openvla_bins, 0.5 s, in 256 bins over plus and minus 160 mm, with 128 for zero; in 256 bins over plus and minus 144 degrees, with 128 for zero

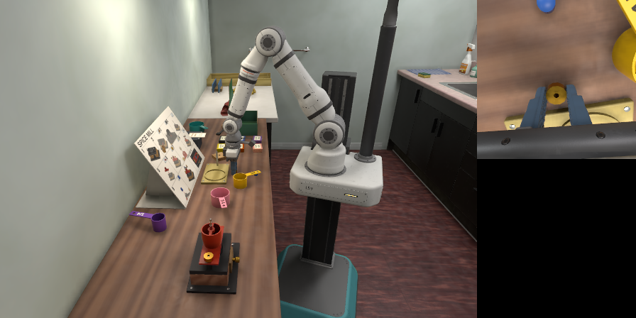R -20 53 1423, 3 89 45, -15 45 -88, 25. Base. Camera 704, -2 -89 -45

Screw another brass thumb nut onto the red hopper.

123 120 115 128 127 127 48 128 128 128
